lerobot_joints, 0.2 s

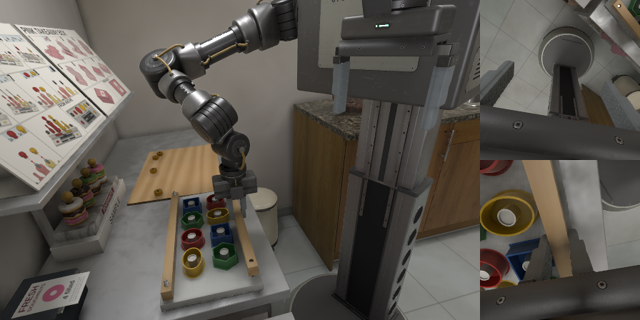R joints 74 25 -113 116 -69 -26 117, 364 -178 61, 0 0 -100, -89 46 0, 21. L joints 139 17 -115 143 -48 22 -146, 321 138 396, 0 0 -100, 0 -100 0, 110. Torso joints 895. Base. Camera 681 302 506, -52 -73 -44, -79 61 -8
{"right_j1.pos": 73.6, "right_j2.pos": 25.1, "right_j3.pos": -113.2, "right_j4.pos": 116.5, "right_j5.pos": -69.0, "right_j6.pos": -26.5, "right_j7.pos": 117.0, "right_grip.pos": 19, "left_j1.pos": 139.0, "left_j2.pos": 17.0, "left_j3.pos": -115.1, "left_j4.pos": 143.5, "left_j5.pos": -47.6, "left_j6.pos": 21.5, "left_j7.pos": -145.9, "left_grip.pos": 100, "t1.pos": 894.6, "forward.pos": 0.0, "left.pos": 0.0, "turn_left.pos": 0.0}

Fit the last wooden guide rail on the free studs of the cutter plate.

{"right_j1.pos": 72.4, "right_j2.pos": 25.2, "right_j3.pos": -113.4, "right_j4.pos": 115.1, "right_j5.pos": -68.0, "right_j6.pos": -27.2, "right_j7.pos": 115.4, "right_grip.pos": 0, "left_j1.pos": 139.0, "left_j2.pos": 17.0, "left_j3.pos": -115.1, "left_j4.pos": 143.5, "left_j5.pos": -47.6, "left_j6.pos": 21.5, "left_j7.pos": -145.8, "left_grip.pos": 100, "t1.pos": 894.6, "forward.pos": 0.0, "left.pos": 0.0, "turn_left.pos": 0.0}
